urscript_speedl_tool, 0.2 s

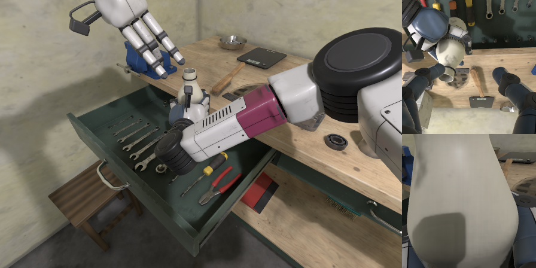R -22 314 505, 11 5 99, 99 0 -11, 12, tips 0 -20 142, 23 10 144, 0 10 144, -23 10 144. L -117 167 444, 28 93 23, -64 0 77, 60, tips 0 39 145, 23 -102 130, 0 -38 147, -23 -99 132. Camera 1283, 0 67 74, 100 0 0

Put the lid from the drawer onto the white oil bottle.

speedl(in_tool([0.000, 0.067, 0.007, 0.00, 0.00, 0.00]), a=5) # right
rq_move(255) # right
set_thumb([0.000, 0.000, 0.000]) # right
set_index([0.000, 0.000, 0.000]) # right
set_middle([0.000, 0.000, 0.000]) # right
set_ring([0.000, 0.000, 0.000]) # right
speedl(in_tool([0.069, 0.025, 0.034, 0.44, -0.01, 1.17]), a=5) # left
rq_move(132) # left
set_thumb([0.000, 0.000, 0.000]) # left
set_index([0.000, 0.000, 0.000]) # left
set_middle([0.000, 0.000, 0.000]) # left
set_ring([0.000, 0.000, 0.000]) # left
